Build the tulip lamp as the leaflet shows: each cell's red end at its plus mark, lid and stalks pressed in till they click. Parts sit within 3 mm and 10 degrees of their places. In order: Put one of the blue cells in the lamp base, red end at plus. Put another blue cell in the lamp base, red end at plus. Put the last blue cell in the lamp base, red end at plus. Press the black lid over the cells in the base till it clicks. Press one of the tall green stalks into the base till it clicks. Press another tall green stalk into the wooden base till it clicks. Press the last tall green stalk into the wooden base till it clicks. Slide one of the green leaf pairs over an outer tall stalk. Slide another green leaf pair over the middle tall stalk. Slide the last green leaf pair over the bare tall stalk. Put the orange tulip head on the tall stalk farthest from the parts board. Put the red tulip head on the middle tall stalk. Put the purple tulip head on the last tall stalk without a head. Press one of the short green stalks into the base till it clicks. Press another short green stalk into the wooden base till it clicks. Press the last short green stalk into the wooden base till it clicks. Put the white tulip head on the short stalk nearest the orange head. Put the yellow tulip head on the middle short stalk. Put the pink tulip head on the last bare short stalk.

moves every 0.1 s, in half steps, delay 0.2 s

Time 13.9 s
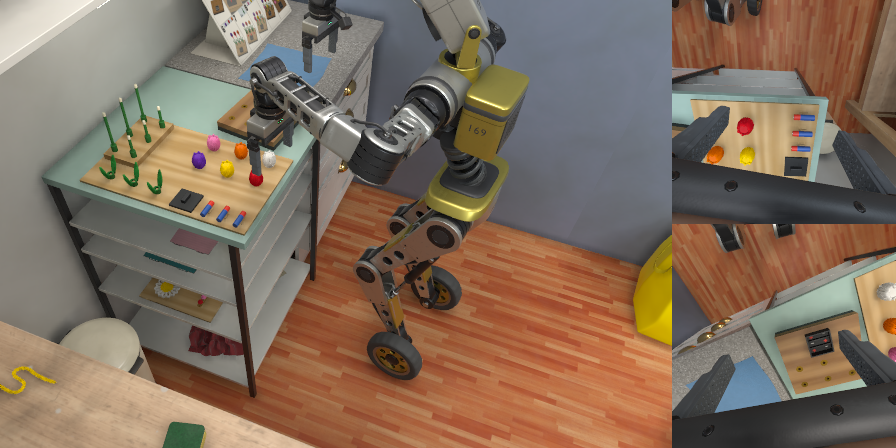C548 R498711585500600500449500414110e550668634 L474718492500600500450500414110e526670443

hold
B500500502
B500500507
B500500515
B500500523
B500500530
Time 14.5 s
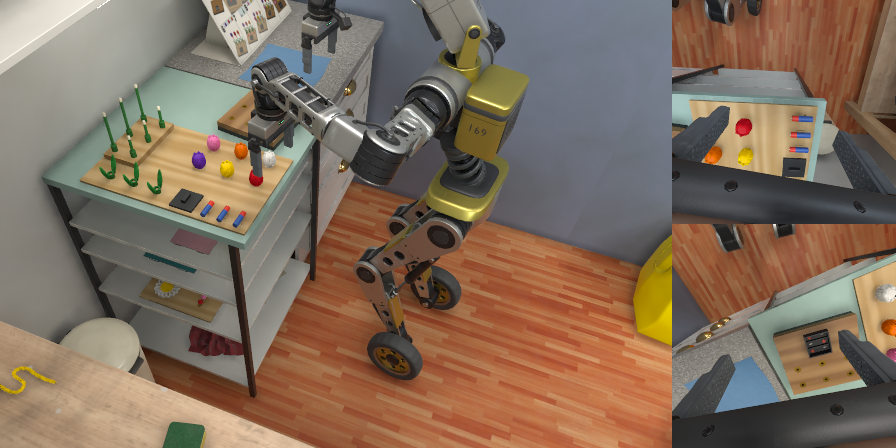C548 R497711582500600500451500413110e548668633 L476718488500600500452500412110e528670441

R499500498 L501500497 B500500537
B500500543
B500500549
B500500555
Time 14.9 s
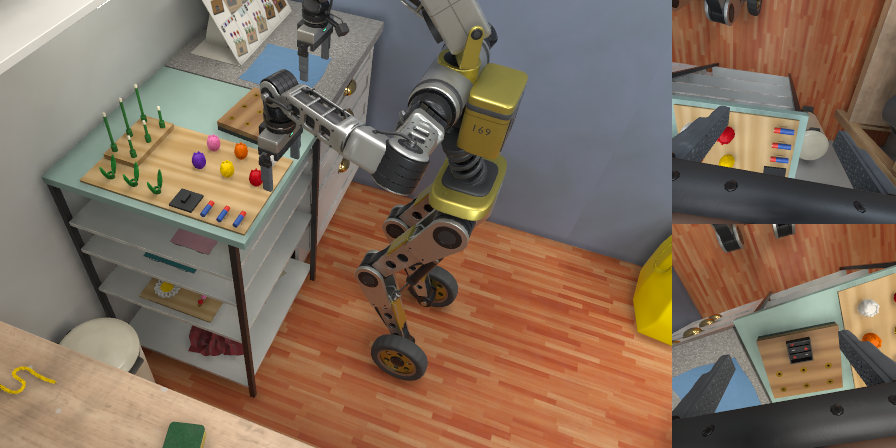C548 R493711570500600500462500407110e539668627 L484718475500600500463500407110e541670435

B500500561
B500500565
B500500569
B500500573
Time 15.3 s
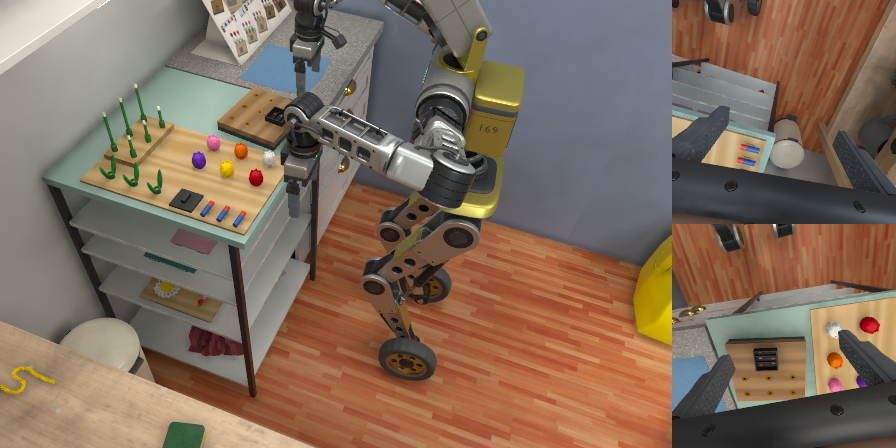C548 R491711554500600500478500402110e525668616 L497718458500600500479500402110e563670427

R501500497 L502500499 B500500577
B500500579
B500500580
B500500581
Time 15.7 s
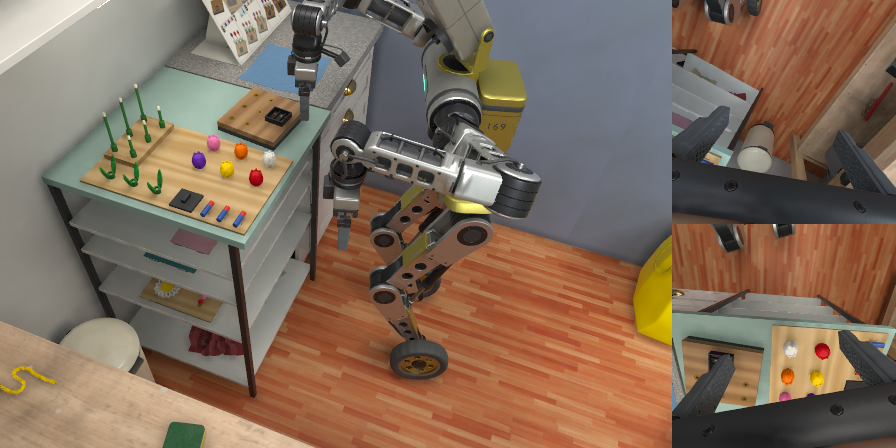C548 R492711530500600500502500400110e511668598 L521718438500600500503500400110e592670424

B500500582
B500500582
B500500580
B500500578
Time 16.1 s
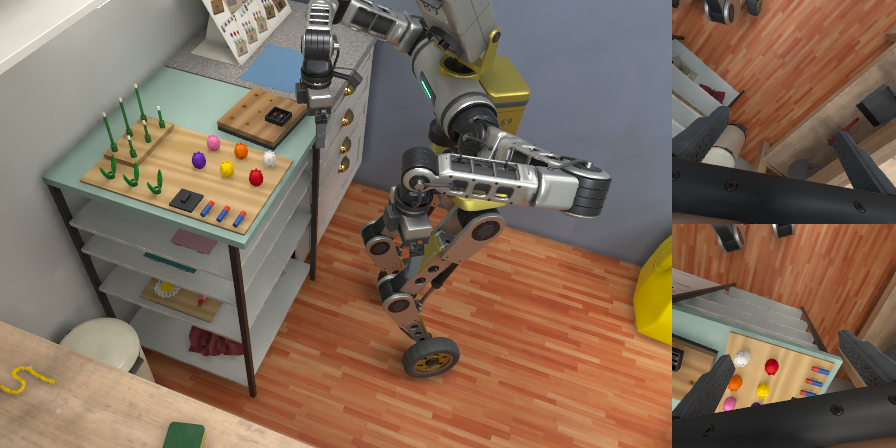C548 R500711505500600500527500404110e500668576 L551718424500600500528500404110e623670428

B500500576
B500500574
B500500570
R498500501 B500500565
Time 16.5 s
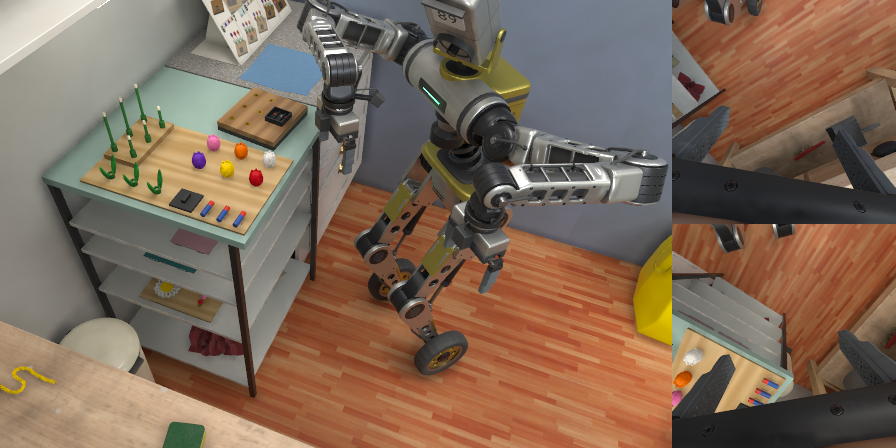C548 R514711483500600500551500414110e496668554 L585718418499600500552500415110e650670439

B500500560
B500500556
B500500550
B500500543
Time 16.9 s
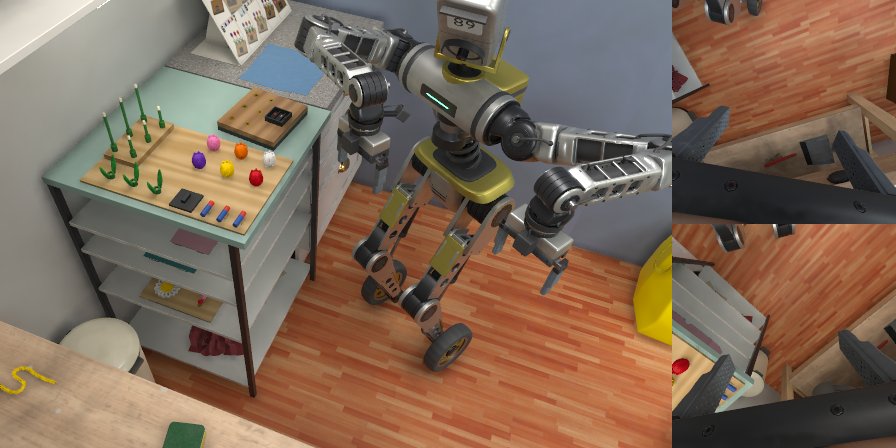C548 R526711471500600500565500424110e497668536 L606718418499600500565500424110e670670452

L497500499 B500500537
B500500530
B500500523
R499500503 B500500515
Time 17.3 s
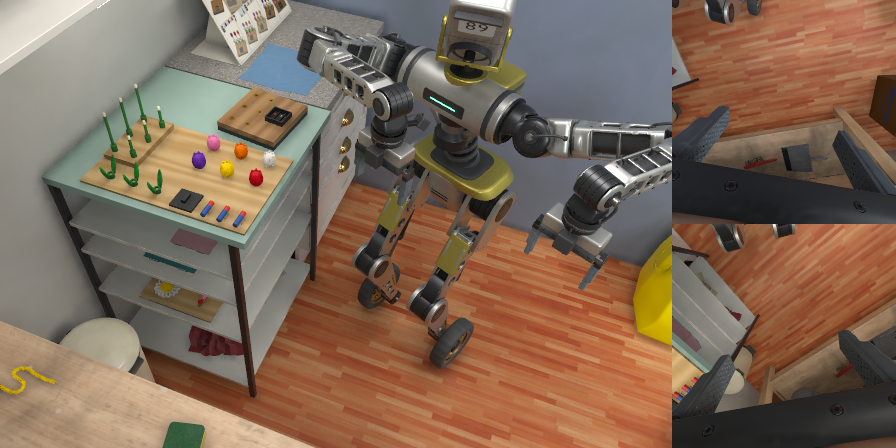C548 R536711463500600500574500432110e499668525 L622718421500600500574500433110e680670461

L498500501 B500500508
B502500502
B509500500
B519500500
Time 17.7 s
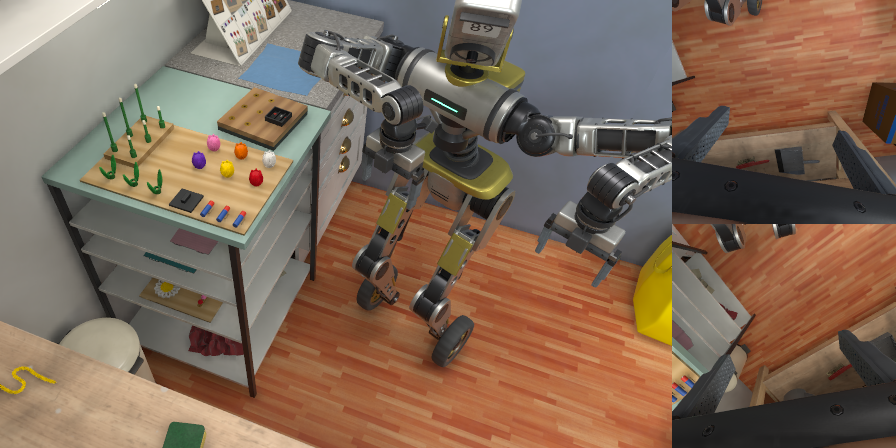C548 R537711462500600500575500434110e499668522 L624718421500600500576500435110e682670464

R497502497 B530500500
B539500500
B547500500
B553500500
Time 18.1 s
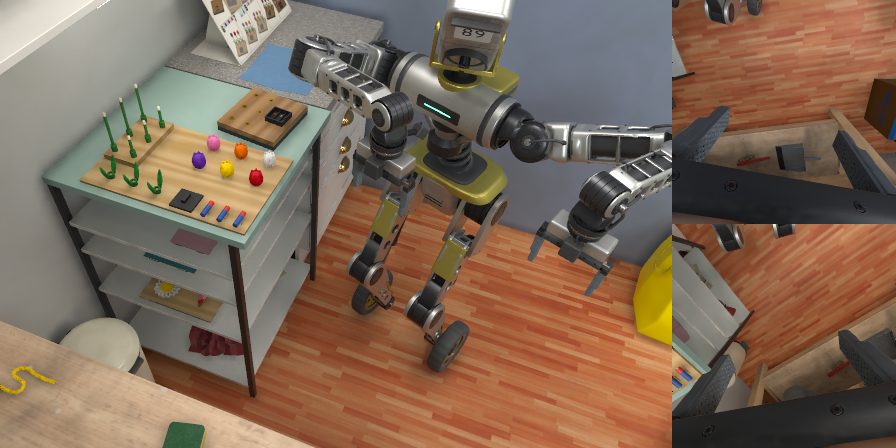C548 R528711451500600500575500434110e491668513 L615718410500600500576500435110e674670454

B558500500
B562500500
B565500500
B567500500
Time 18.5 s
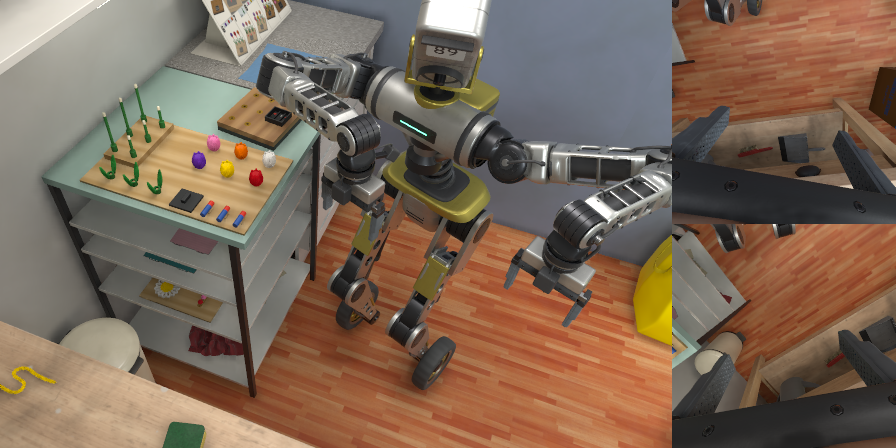C548 R510711431500600500575500434110e474668494 L597718390500600500576500435110e658670435

B566500500
B564500500
B560500500
B555500500
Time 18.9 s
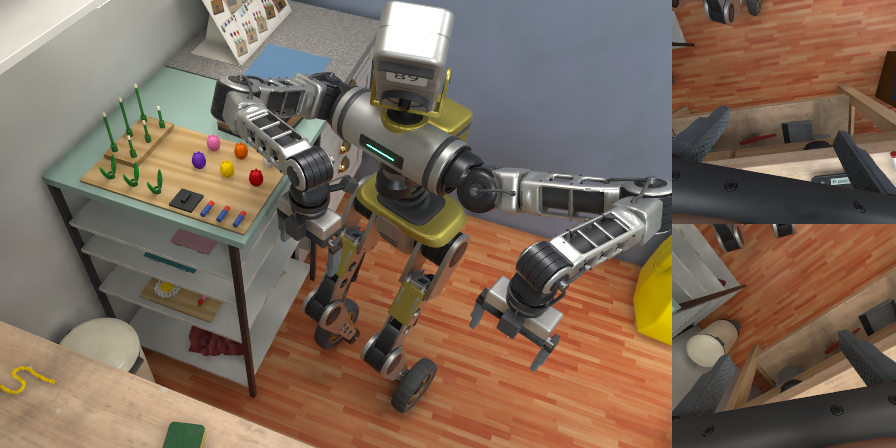C548 R491711409500600500575500434110e454668472 L578718368500600500576500435110e638670413

B549500500
B541500500
B533500499
B524500499
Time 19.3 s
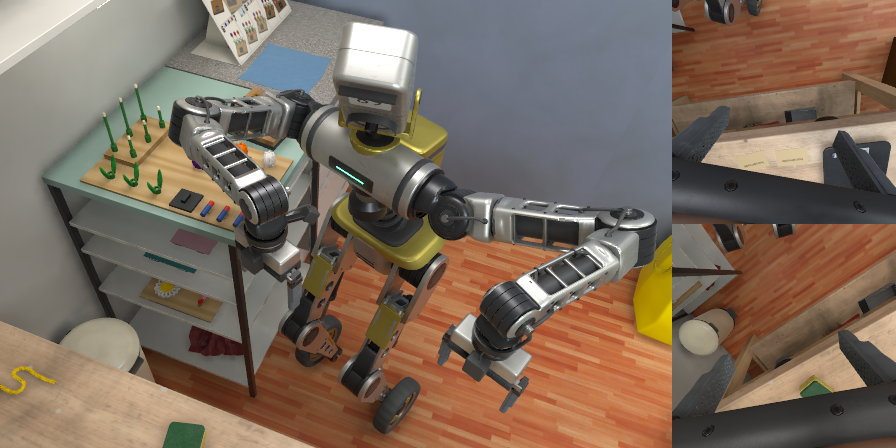C548 R477711393500600500575500434110e440668455 L564718353500600500576500435110e623670396

B514500500
hold
hold
hold
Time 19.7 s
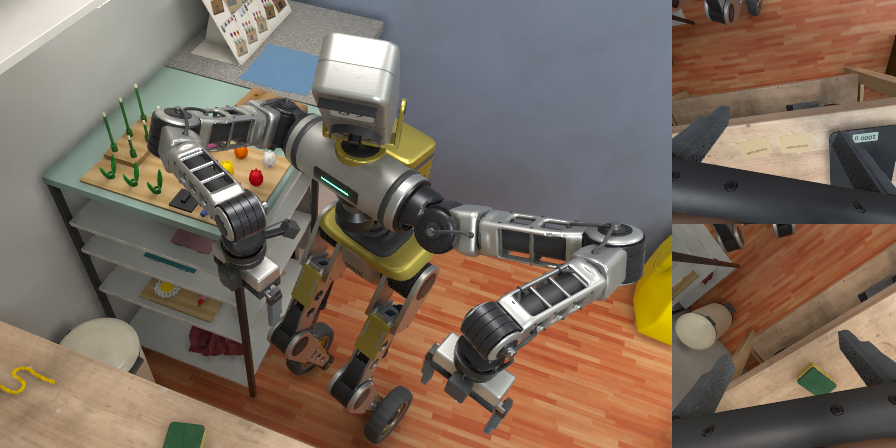C548 R473711390500600500575500434110e435668450 L560718349500600500576500435110e619670391

hold
hold
hold
hold
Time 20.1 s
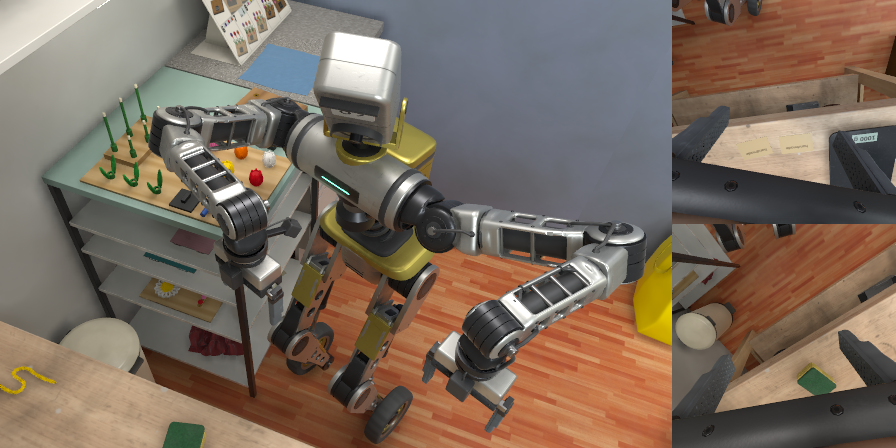C548 R474711390500600500575500434110e435668450 L561718349500600500576500435110e619670391

B500500496
B500500487
B500500475
R498500501 L498500501 B500500463
L497500499 B500500453
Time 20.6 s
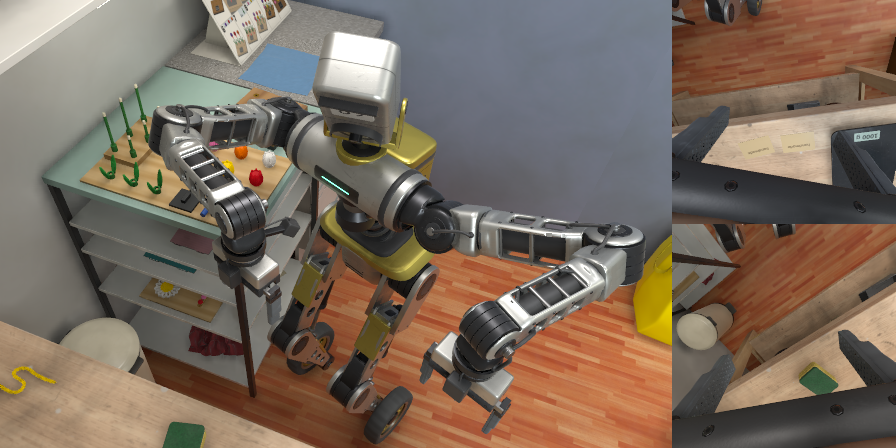C548 R470711392500600500572500431110e434668454 L556718348500600500573500432110e615670388

B500500444
L498500501 B500500437
R498500501 B500500431
B500500427
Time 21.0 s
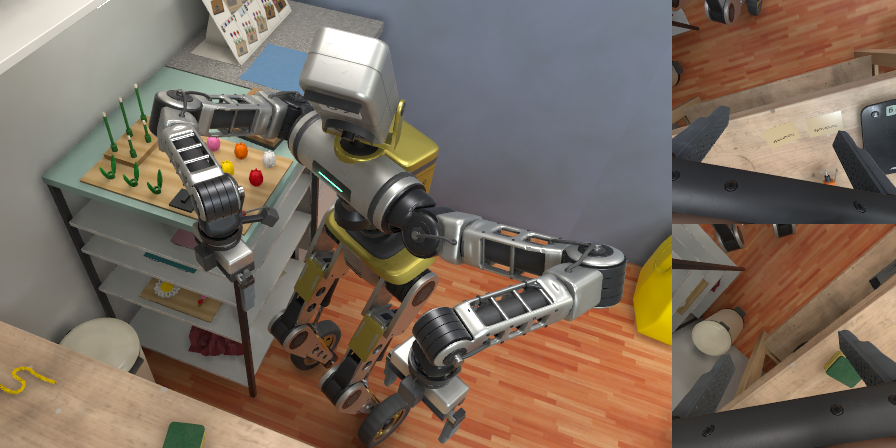C548 R459711401500600500562500421110e432668470 L537718345500600500563500422110e599670374

B500500425
B500500425
B500500427
B500500430
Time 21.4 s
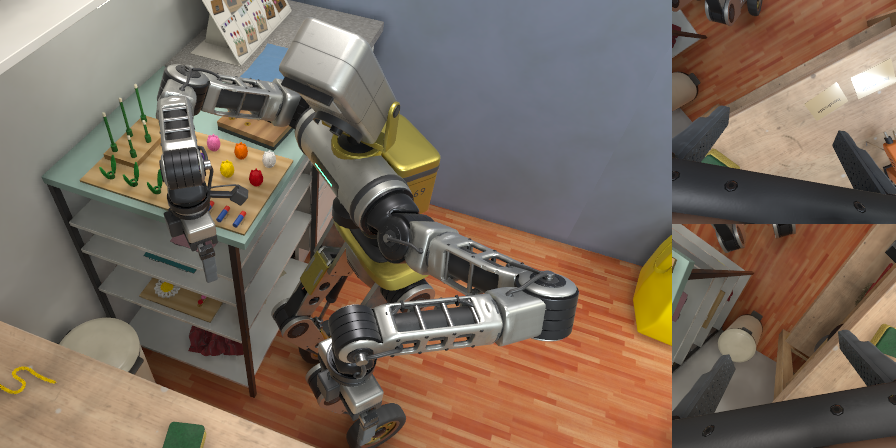C548 R442711421500600500540500408110e433668492 L504718347500600500541500409110e574670360

B500500436
B500500443
R502500499 B500500452
B500500462
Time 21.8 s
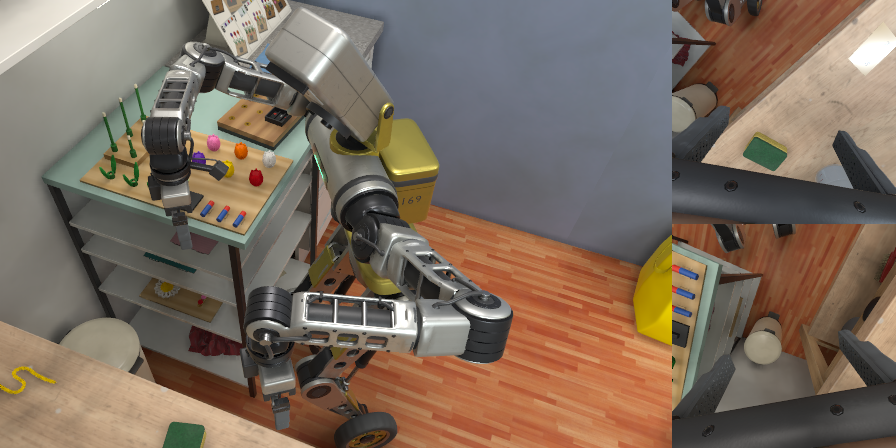C548 R433711440500600500521500402110e439668511 L479718355500600500522500402110e550670353

B500500473
L501500497 B500500485
R501500497 L503500497
hold
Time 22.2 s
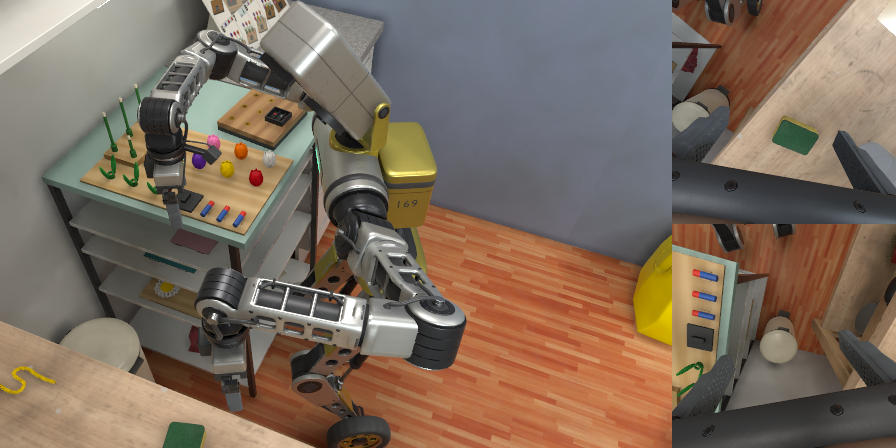C548 R431711448500600500512500401110e442668518 L468718360500600500513500401110e540670352

hold
hold
R510516520500506500492
R523532543500514500478
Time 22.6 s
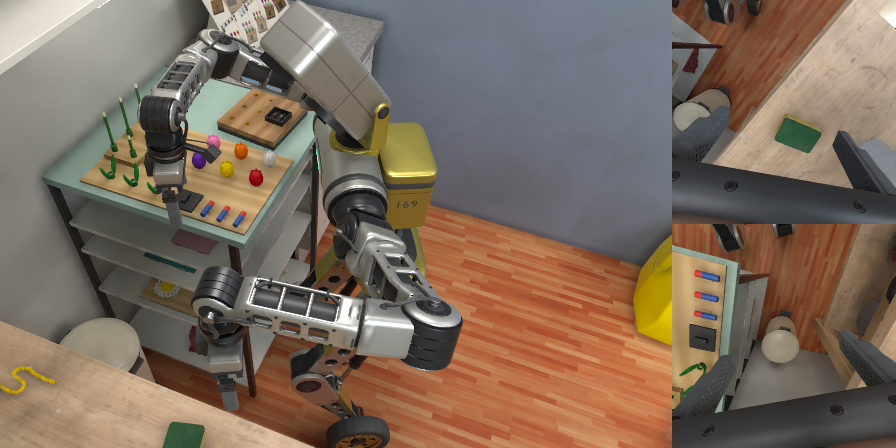C548 R431711448500600500512500401110e442668518 L469718359500600500513500401110e540670352

R532546561500522500500
R537558569500526500488
R539566573499526498500
R538568571499524498490
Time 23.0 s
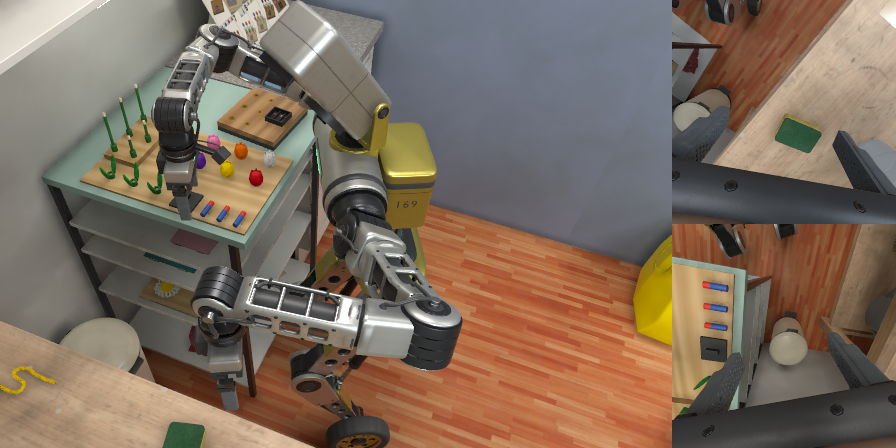C548 R436719458500600500499500400076e440671532 L469718359500600500513500401110e540670352

R537570569502522499500
R536572567502522499500e506522560
R535574564500522500500e508524559
R532574561500522500500e507528553
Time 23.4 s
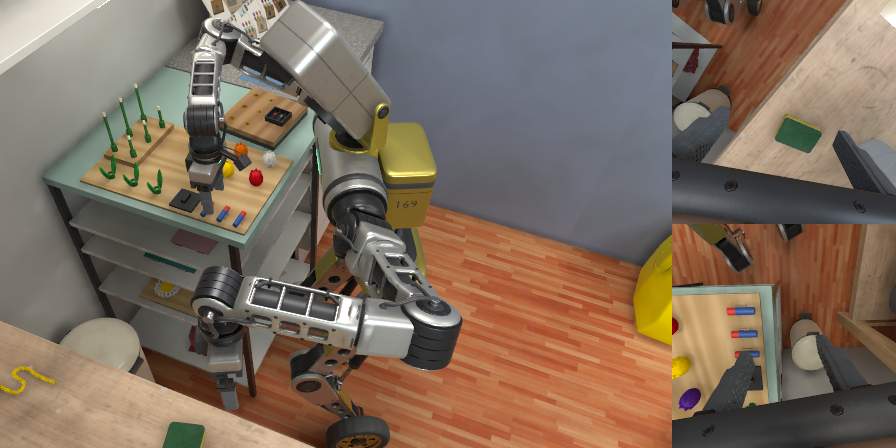C548 R446737475500600500479500402066e441676547 L469718359500600500513500401110e540671352

R525560548499518498500
R519542533499512498500
R511522517
hold
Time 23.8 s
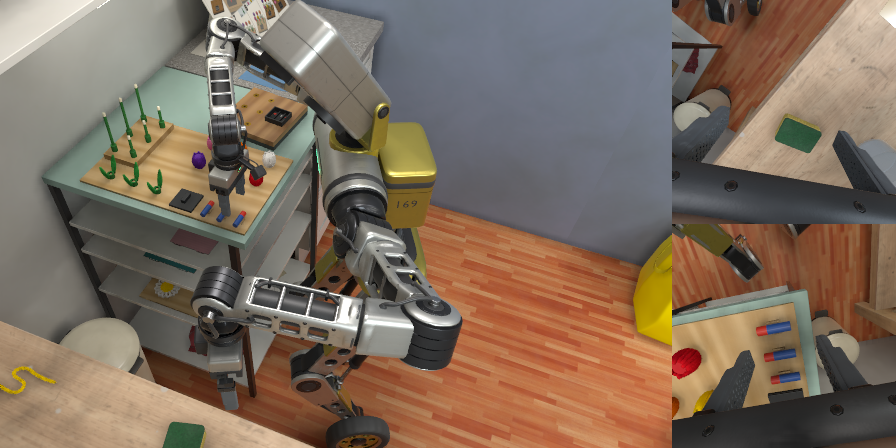C548 R452750486500600499466499406066e442682557 L469718359500600500513500401110e540670352

hold
hold
hold
R498524501
R500548500
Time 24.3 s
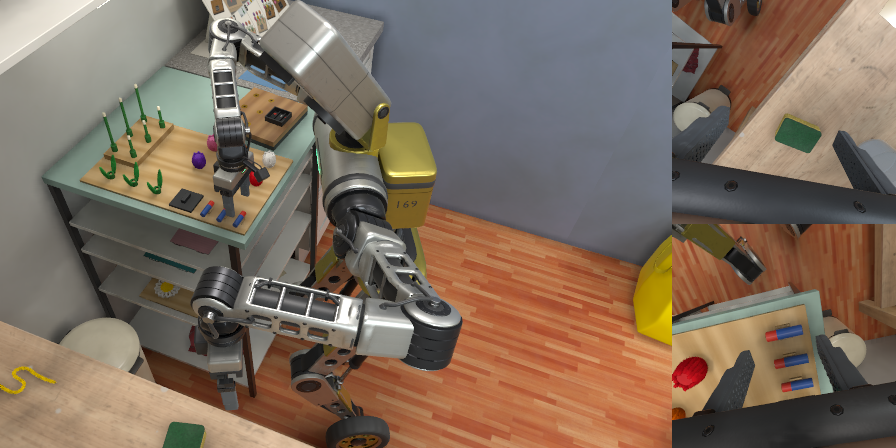C548 R452751487500600499465500406066e442683557 L469718359500600500513500401110e540670352

R500554500
R500546500
R500528500
hold
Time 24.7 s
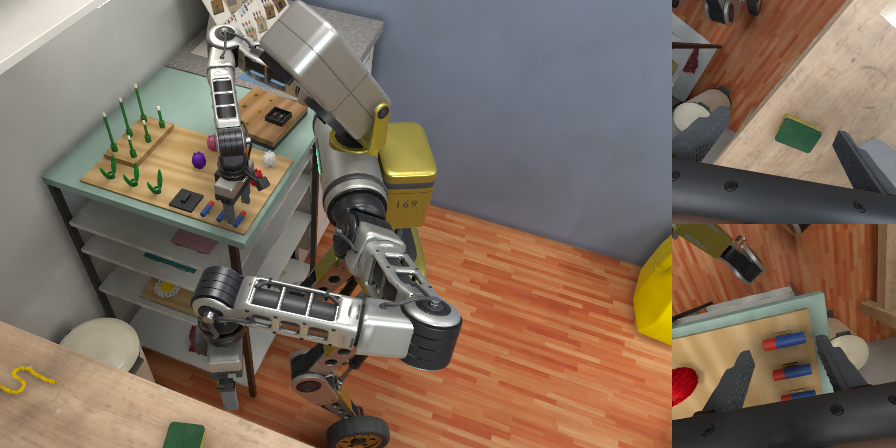C548 R452760487500600500465500406066e440689556 L469718359500600500513500401110e540670352

R500500500
R500500500501500502460
R500500500500500500460
R500500500500500500460
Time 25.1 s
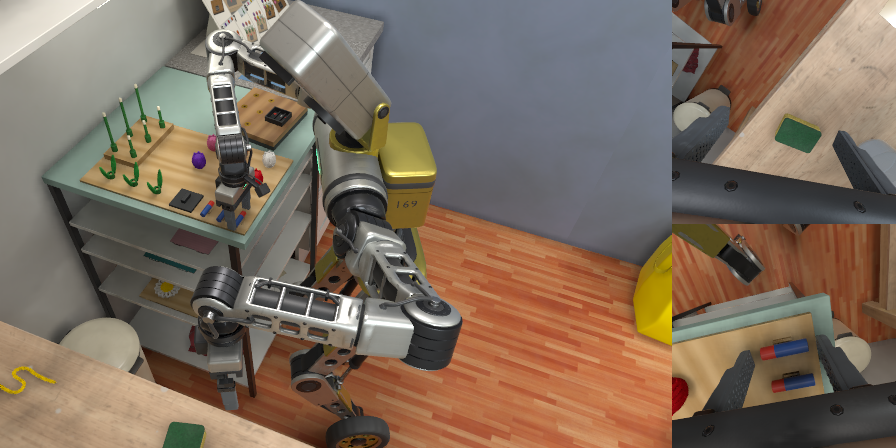C548 R452763487500600500465500406061e440689556 L469718359500600500513500401110e540670352

R500498500500500500490
R500498500500500500490
R500500500500500500490
hold
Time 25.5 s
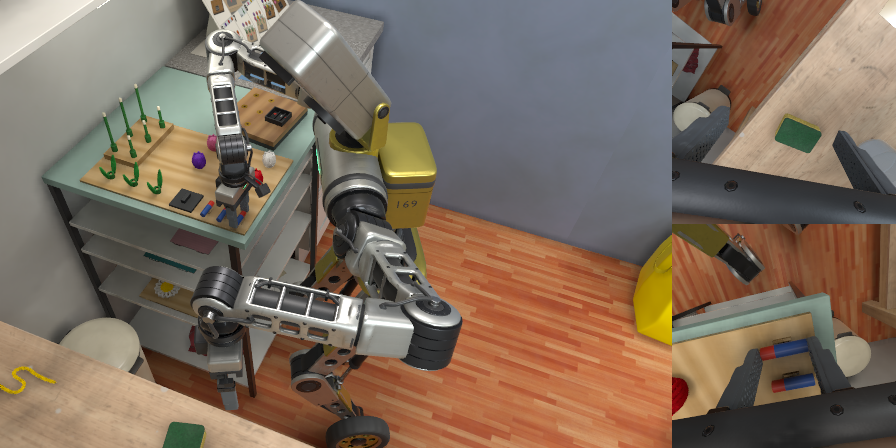C548 R452763487500600500465500406049e440689556 L469718359500600500513500401110e540670352

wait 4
R500494500
R500488500
R500484500
R500480504
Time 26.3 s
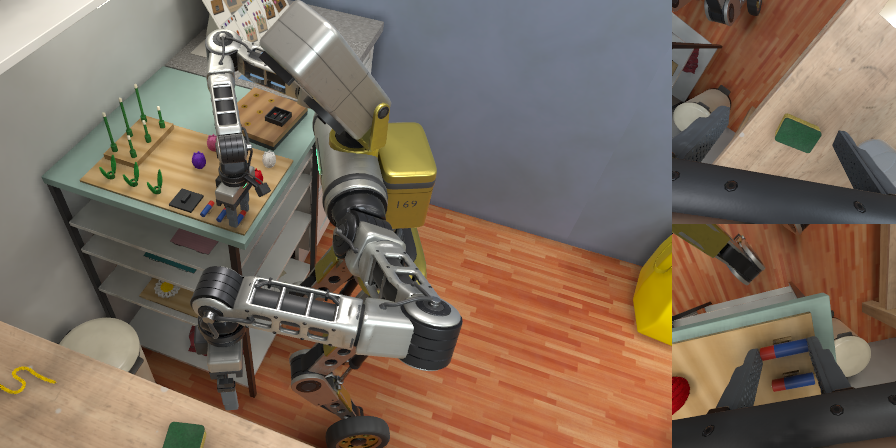C548 R452761487500600500465500406049e440689556 L469718359500600500513500401110e540670352

R502470523e516478524
R504462544500502500500
R501460570500504500500
R494464590
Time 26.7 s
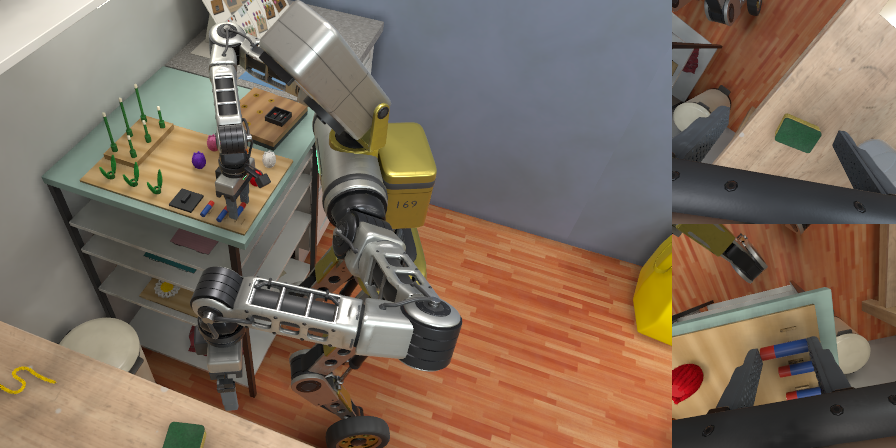C548 R453754494500600499465499406049e444685562 L469718359500600500513500401110e540670352

R483468596502502499500
R475472597502504499500
R478478600
R484482603502502499500
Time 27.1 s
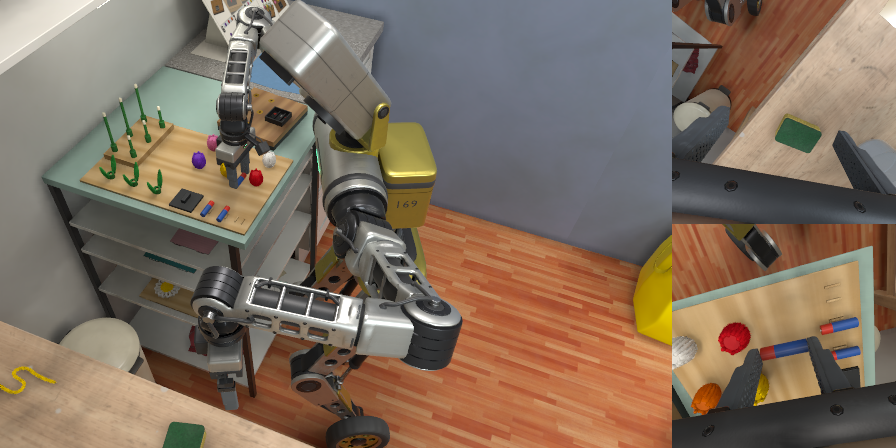C548 R449747515500600499462499407049e461686584 L469718359500600500513500401110e540670352

R493488605502504499500
R500492607
R510496605503502501500
R520498604502502499500
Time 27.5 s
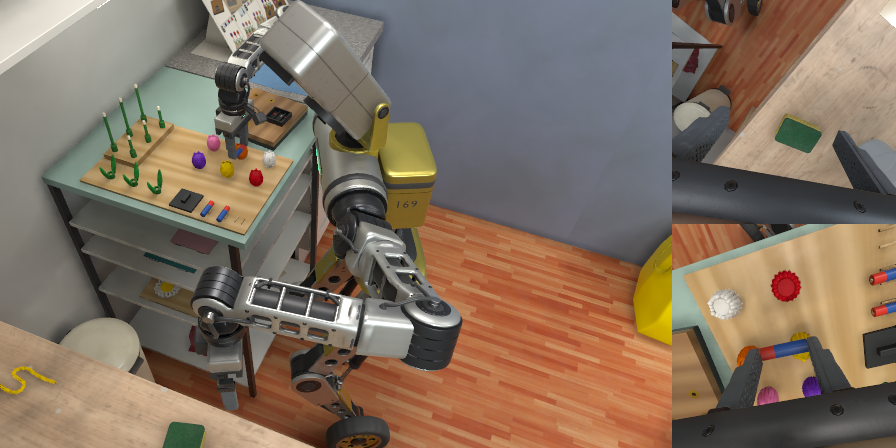C548 R448745535500600499460499408049e483694598 L469718359500600500513500401110e540670352

R532500601502504499500
R540504600e617558509
R549506595502502499500
R550508592502504499500e613538487
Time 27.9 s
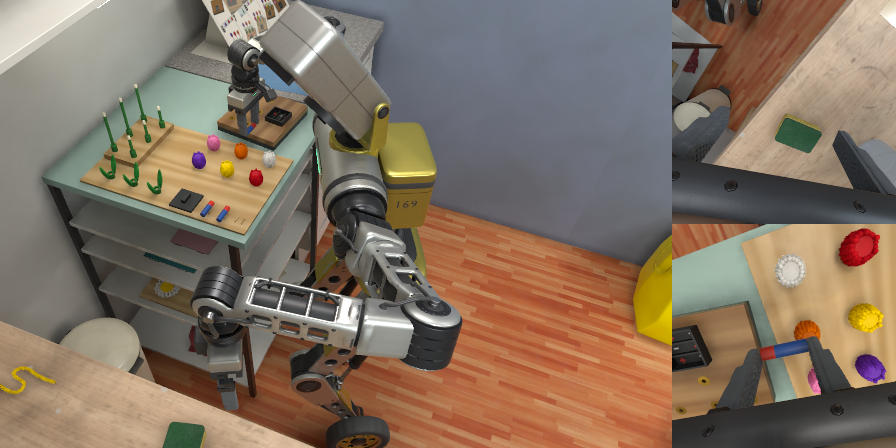C548 R456745560500600499458499409049e509705603 L469718359500600500513500401110e540671352

R539508596502504499500e601506483
R526508597502504499500e577482483
R514508582e553474488
R508504561502502499500e531474492
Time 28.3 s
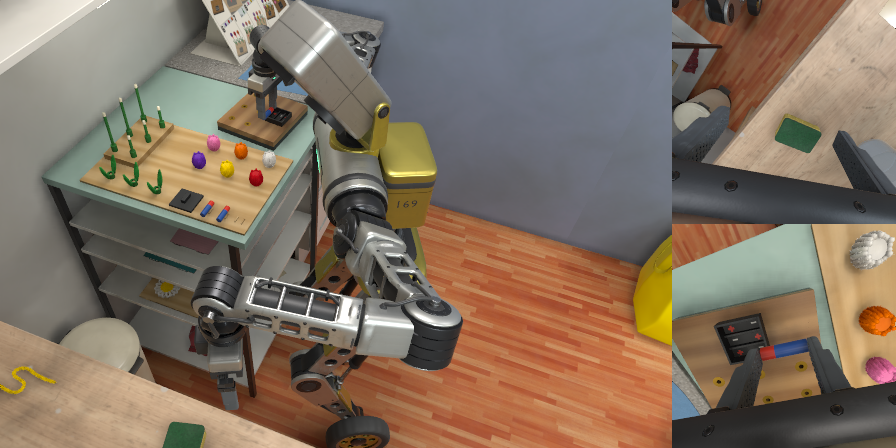C548 R464746578500600499456499410049e531708599 L469718359500600500513500401110e540671352

R504502533
hold
hold
R500500500
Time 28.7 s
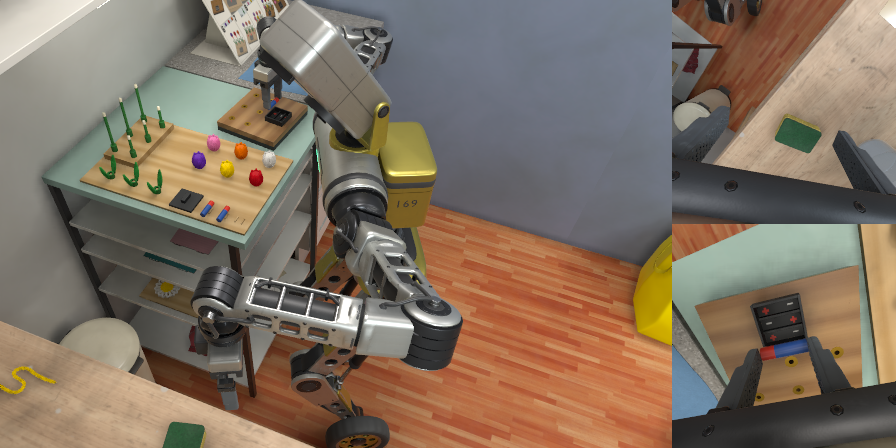C548 R465747586500600500455500411049e535705598 L469718359500600500513500401110e540670352

R500502500
R498514501
R498526501
R498528501
R500524500
